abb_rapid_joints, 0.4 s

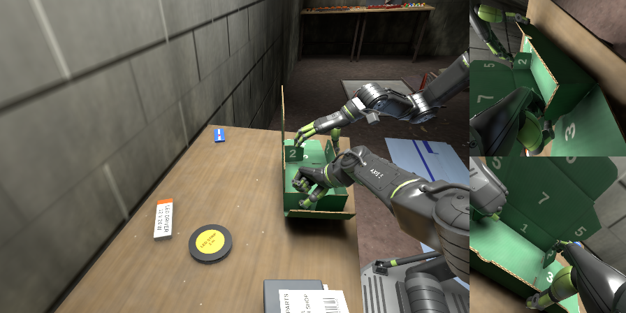R joints 16 28 -34 122 10 -76 35, 454 -123 863, 15 4 -99, 97 18 15, 96, tips 26 -6 124, 21 121 114, 4 125 114, -12 122 112, -29 118 91. L joints 72 40 -105 109 23 -46 11, 496 109 831, 54 31 -78, -29 94 17, 0, tips 16 -35 107, 20 -49 107, 7 -46 63, -10 -43 56, -22 -42 51. Torso joints 443. Base. Camera 472 654 1356, 28 -78 -56, -95 -30 -6
T_ROB_R: MoveAbsJ [15.9,28.3,-34.4,121.8,10.0,-76.5,34.6], vmax, fine, tool0;
T_ROB_R: g_MoveTo 96.0;
T_ROB_R: Set_thumb [25.8,-5.5,123.6];
T_ROB_R: Set_index [21.1,121.5,114.0];
T_ROB_R: Set_middle [4.0,125.0,113.7];
T_ROB_R: Set_ring [-12.1,122.4,111.7];
T_ROB_R: Set_little [-28.8,118.4,91.0];
T_ROB_L: MoveAbsJ [72.4,39.9,-105.5,108.8,23.2,-46.3,11.0], vmax, fine, tool0;
T_ROB_L: g_MoveTo 0.0;
T_ROB_L: Set_thumb [16.0,-34.8,107.3];
T_ROB_L: Set_index [19.8,-48.5,106.6];
T_ROB_L: Set_middle [6.6,-45.8,63.2];
T_ROB_L: Set_ring [-9.8,-42.9,55.8];
T_ROB_L: Set_little [-21.9,-42.0,50.6];
Set_torso [442.9];
Set_base [0.0,0.0,0.0];

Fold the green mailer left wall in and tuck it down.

T_ROB_R: MoveAbsJ [16.1,28.2,-34.4,121.3,10.6,-76.9,34.4], vmax, fine, tool0;
T_ROB_R: Set_thumb [29.7,-13.1,121.9];
T_ROB_R: Set_index [21.0,121.1,114.6];
T_ROB_R: Set_middle [4.1,120.9,115.5];
T_ROB_R: Set_ring [-12.1,122.2,111.8];
T_ROB_R: Set_little [-28.7,118.3,91.0];
T_ROB_L: MoveAbsJ [72.5,39.7,-105.7,108.6,23.8,-46.1,10.7], vmax, fine, tool0;
T_ROB_L: Set_thumb [17.3,-59.8,89.2];
T_ROB_L: Set_index [24.8,-27.5,87.0];
T_ROB_L: Set_middle [6.6,-45.6,62.8];
T_ROB_L: Set_ring [-9.9,-42.3,56.1];
T_ROB_L: Set_little [-21.2,-41.2,51.2];
Set_base [-0.1,0.0,0.0];
